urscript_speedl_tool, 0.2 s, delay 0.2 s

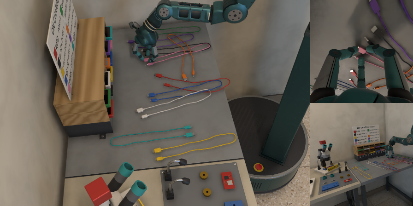R -101 1034 1081, -9 100 -2, 96 9 26, 26, tips 0 -18 152, 20 12 152, -20 12 152. Base. Camera 1058, -5 78 62, 100 6 0

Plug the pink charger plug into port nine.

speedl(in_tool([0.001, 0.001, 0.009, 0.00, 0.00, 0.00]), a=5)
rq_move(206)
set_thumb([0.000, 0.000, 0.000])
set_index([0.007, 0.004, 0.001])
set_middle([-0.016, 0.007, 0.007])
set_base([0.000, 0.000, 0.00])
